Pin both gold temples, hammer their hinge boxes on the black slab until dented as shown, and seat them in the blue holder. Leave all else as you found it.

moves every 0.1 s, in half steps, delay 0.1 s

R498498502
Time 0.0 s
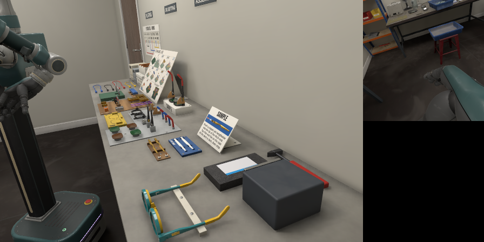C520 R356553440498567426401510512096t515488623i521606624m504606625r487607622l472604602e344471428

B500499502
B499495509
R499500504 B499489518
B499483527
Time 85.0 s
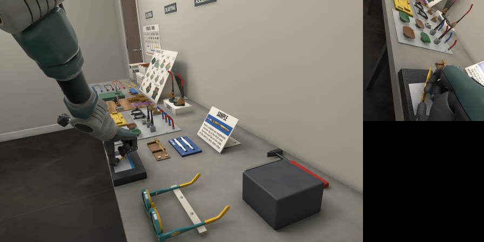C520 R447591416501600504529496596009t517530605i518564606m507543571r490540563l479539557e448482337

Rm500500497r500500497
Rt500505498i500494499m500500497r500500497l500500498
Rt500506498m500500497r500501497l500500498
Ri501493498m500500497l500500498
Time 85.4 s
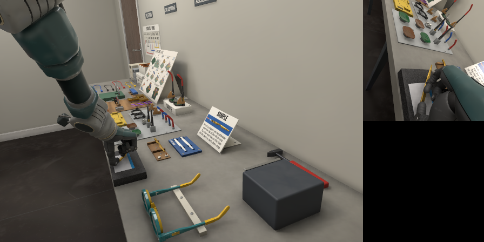C520 R447591416501600504529496596009t518530606i518564607m507543567r490540560l479540554e448482336

Rm500500497r500501498l500501498
Rm500501498
Rm500501498r500501499l500501499
Rm500501499l500501499
Rm500501499r499501499
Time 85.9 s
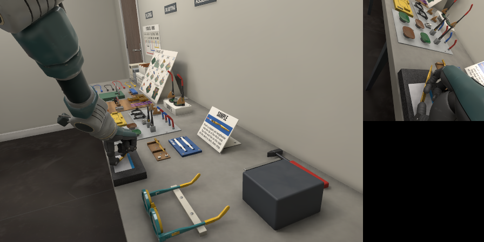C520 R447591416501600504529496596010t518530606i518564607m507545563r490542556l478542551e448482336

Rr499501499l500501500
Rr499501499
Rr500501499
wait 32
Rt500505498i501495498
Rt500502499i500498499
Rt500499500i500501500
Rt500498500
Rt500497500i500502500
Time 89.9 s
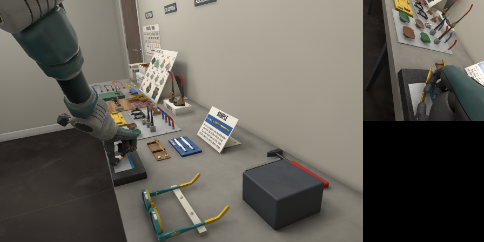C520 R447591416501600504529496596010t517530606i518564606m507545563r490543556l478542551e448482337

Rt500497500i500503501
Rt499497500i499504501
Rt500498500i499504501
Rt500499500i499504501
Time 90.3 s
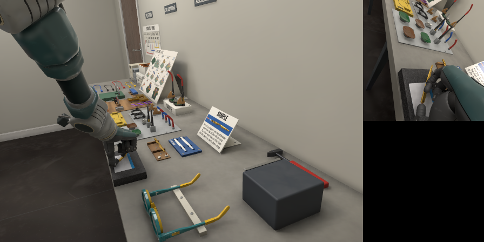C520 R447591416501600504529496596015t517526606i518567606m507545563r490543556l478542551e448482336

R498498500
R498494500
R498490500
R498486502i500499500m500499503r500499502l500499501
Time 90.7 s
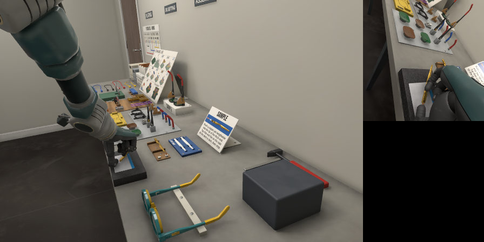C520 R447590415501600504529496596017t517525606i517570607m507545563r490543556l478542551e448481336

R498484502m500499507r500497503l500500503
R498484502m500498507r500498506l500499503e503486496
Ri500500501m500500506r500499504l501498506e502490498
R498496500m500500505
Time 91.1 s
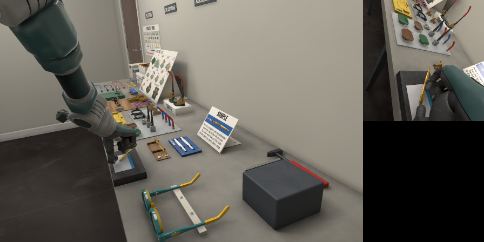C520 R447587416501600504529496596016t517525606i517569607m507543570r490540560l478541554e448479336

Rr500500502l500500503
Rr500500502l500500502
Rr500500502
Rr500500502
Rr500500502
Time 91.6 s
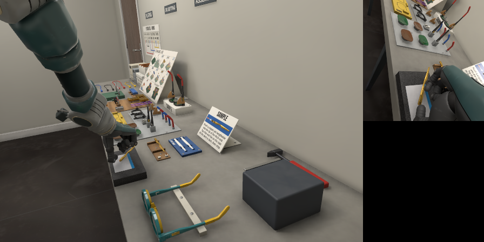C520 R447587416501600504529496596016t517525606i517569608m507543574r490540565l478539559e448479336

Rr500500502
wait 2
R498486502
R498474502
R498478500
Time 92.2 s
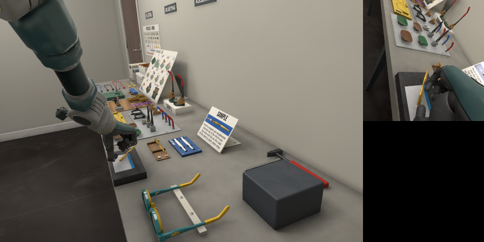C520 R447585416501600504529496596016t517525606i517569608m507543574r490540566l478539559e449477335

hold
hold
hold
R500508502502498498500t500499501i500501500
R502516500504496499500t500498501
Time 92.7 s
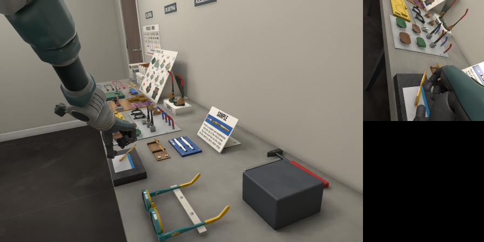C520 R447584416501600504529496596016t517525606i517569608m507543574r490540566l478539559e448477335

R502524498504496499500i500501500
R504524499502496498500t500499500
R500518500
R498510502
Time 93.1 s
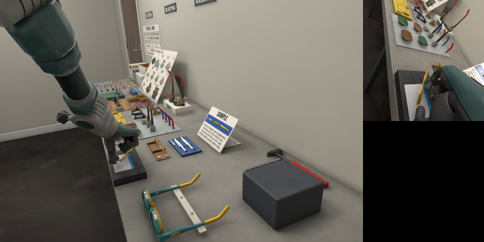C520 R448589415502600506526493596019t517523607i517570608m507543574r490540566l478539559e447481335

hold
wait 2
R498500500
hold
R498502500
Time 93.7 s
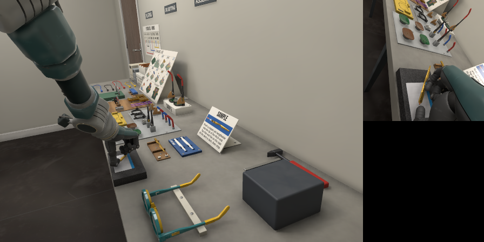C520 R448590415502600507526493596019t517523607i517570608m507543574r490540566l478539559e447482335

R498504500
R498504500500498500500
R498504500
hold
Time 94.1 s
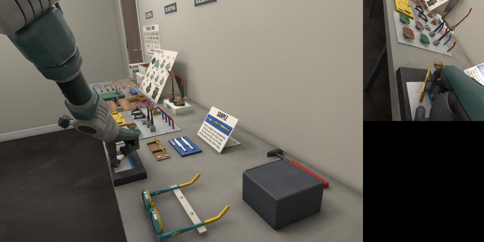C520 R448591415502600507525493597019t517523607i517570607m507543574r490540566l478539559e447482335

hold
Rt500503500i500498501
Rt500505500i500496501
Ri500496501
Rt500503500i500496501
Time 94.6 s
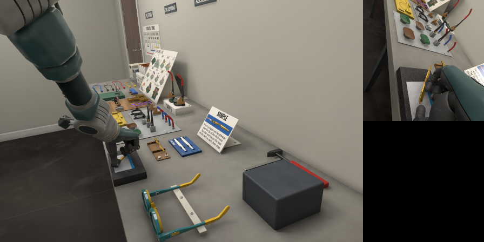C520 R448591415502600507525493597014t517527607i517567607m507543574r490540566l478539559e447482335

Rt500502500i500496501
Rt500499500i500496501
Ri500500501
Rt500503499i500498500m500500499r500500499l501500499
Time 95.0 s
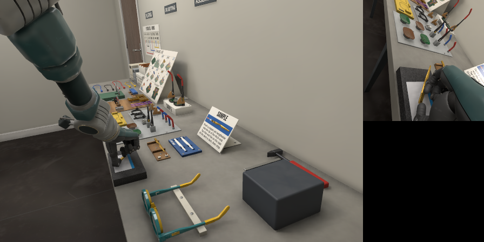C520 R448591415502600507525493597010t517528607i518562607m507543574r490540566l478539559e447482335

Rt501506498i501496499m500500497r500500497l501500497
Rt501507497i501494498m500500497
Rm500500497r500500497l501500497
Rm500500497r500500497
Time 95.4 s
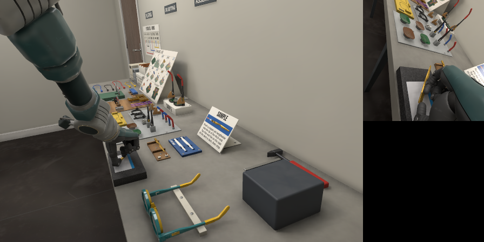C520 R448591415502600507525493597008t517530606i518562606m507543571r490540563l479540556e447482335

Rt501506498m500500497r500500497l500500498
Ri501494498m500500497r500500497l500500498
hold
Rm500500497r500501497l500501498
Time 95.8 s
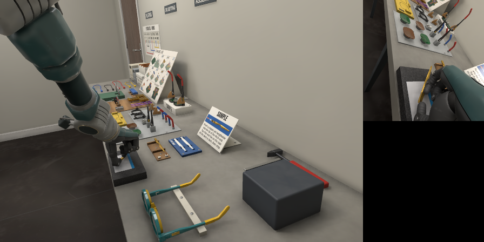C520 R448591415502600507525493597007t518530607i518562607m507544567r490540559l479540554e447482335

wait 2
Rt501509495i502490496m500501498r500501499l500501499
R496504501t501510495
Rt501511494i502488495r499502499
R496504501t501512494
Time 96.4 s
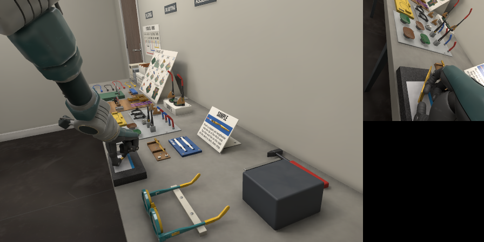C520 R449591415502600507525493597008t518531606i519562607m507545563r490541557l478541551e447482335

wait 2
Rt501506497i501494498
R496502501t500500499i500499500
Rt500499500i500501500
Rt500498500i500502500
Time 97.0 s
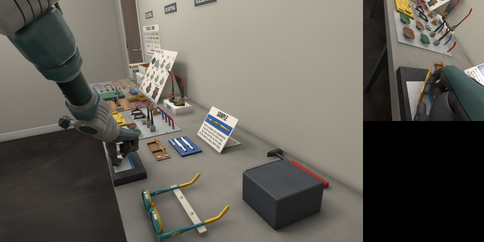C520 R448591415502600507525493597008t518530606i518562606m507545563r490543556l478542551e447482335

Rt500497500i500503500
Rt500496501i500504501
Rt499493501i498508501m500499504r500499502l500499502
Rt499493501i498508501m500500506r500498506l501497503
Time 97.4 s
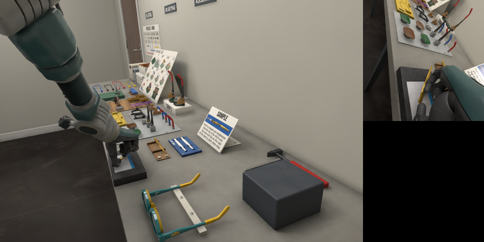C520 R448591415502600507525493597014t517527606i518566606m507544564r490542557l478541552e447482335

Rt499494501i498507502m500500506l501498505
R498500500t500496501i499505502m500500506
R498498500t500497501m499499505r500500502l500499503
R498496500r500500502l500500502
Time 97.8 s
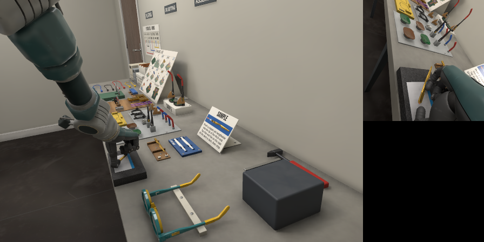C520 R448591415502600507525493597022t517521607i517573607m506544572r490541563l479539557e447482335

R498490500t500501500i499501501m500500502r500500502
R498484500t500502500i499500501r500500502l501500502
R496480499t500503500i500497500r500500502l501500502
R496480501
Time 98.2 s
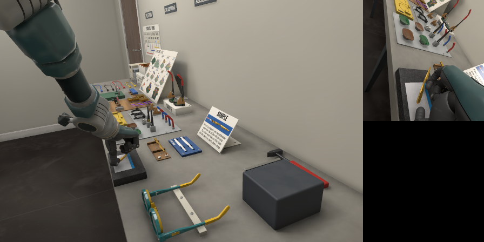C520 R448588415502600507525493597021t517523607i516573609m506543574r490540565l479538559e447480334

R498484502
R500488502i500499499
Ri500499499
hold
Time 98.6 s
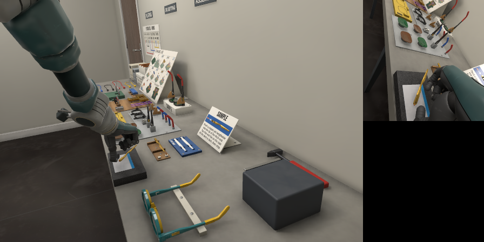C520 R448586415502600507525493597018t517524607i517570608m506544574r490541566l479539560e447478333

hold
R496492499t500502499i500497500
R498486502500502500500t500501499i500498500e504488501
R505480507500508500500t501505498i501495498m500500498r500500498l500501498
R516478515498518500500t501503500i501496500m499500500r500499500l500501500
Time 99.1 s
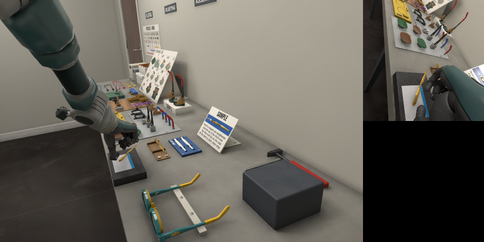C520 R449584415502600507526493596016t517525606i517568607m506544574r490541566l479539560e448476334

R529480523498532500500t501503501i501496501m500500501r500500501
R540484531496544501500t500502501i500497501m500500501r500500501l500500501
R547488536496550501500t500502500
R549492538496552501500t500500499e521510546
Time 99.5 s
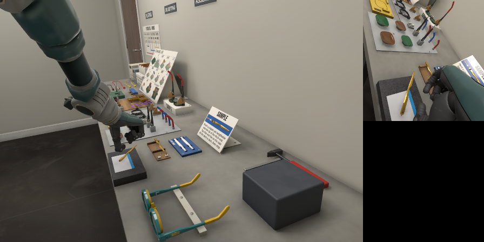C520 R456580420502600504550495587009t517530607i518563608m506543574r490540566l478539560e451476339

R547498536498552502500t500504498i501494498m500500498r500500498l501500498e521514550
R547500538498552502500t500501500i500499500m500501500r501500500l501500500
R547506536498552502500t500502500i500497499m500501500r500500499
R547512536498550502500t500499501i499503501m500500501r500500501
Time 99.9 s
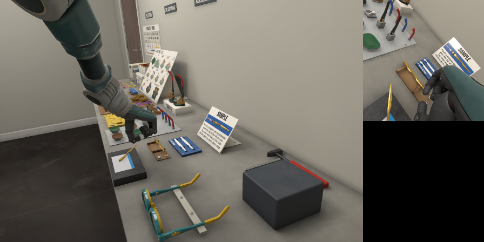C520 R467580428502600502578498562006t517532606i518560607m506544573r490540565l479539559e455480350

R538514530498542502500
R529510523498532502500
R514504512498518500500e506504527
hold
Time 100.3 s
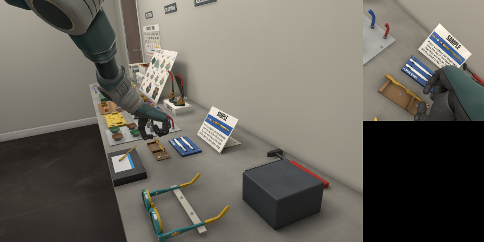C520 R475583434500600500593500538007t517531606i518563608m506544574r490540566l479539560e456484359

hold
R498498500500500500500
hold
hold
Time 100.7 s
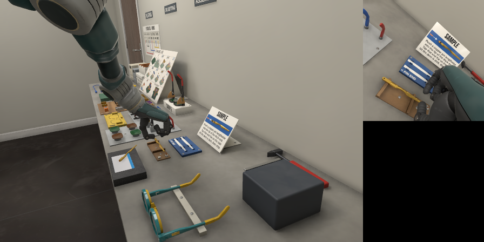C520 R474583434500600500593500537007t517531606i518563608m506544574r490540566l479539560e457483359

R496506515501500496500
R491514533501500494500
R485522554503500494500
R482528564503498492500
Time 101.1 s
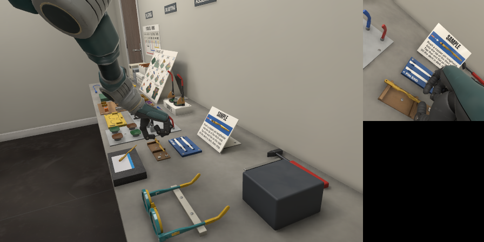C520 R474585439502600501593498537007t517531606i518563608m506544574r490540566l479539560e456487365

R482528560503498492500
R484524550503500494500e492528551
R489520533
R491518519
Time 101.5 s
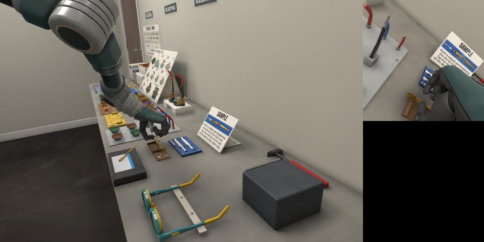C520 R471590451506600503593493537007t517531606i518563608m506544574r490540566l479539560e455494375

R495512507
R498506502
R498502500
R496500501
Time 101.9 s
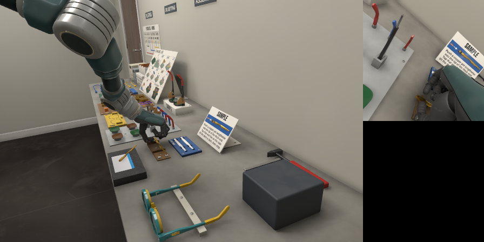C520 R471593452507600503593493537007t517531606i518563608m506544574r490540566l479539560e454495376

hold
hold
Rt500503500i500497500
Rt500505500i501495500
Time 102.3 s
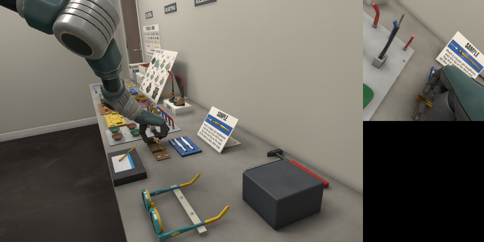C520 R471593452507600503593493537006t517532606i518562608m506544574r490540566l479539560e454495376

Ri501495500
Ri501495500
Ri500495500
Rt500501500i500495500
